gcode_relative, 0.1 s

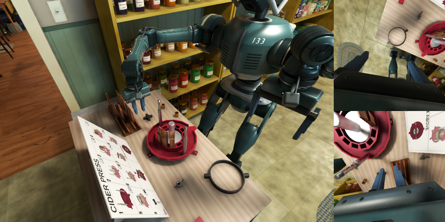R 533 -210 927, -1 0 -100, 98 -19 -1, 25. L 400 269 1096, 0 0 -100, 0 -100 0, 110. Base. Camera 828 327 1438, -49 -57 -66, -74 67 -4

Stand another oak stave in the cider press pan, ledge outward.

T1 G91 G1 X-0.4 Y-23.5 Z-4.9
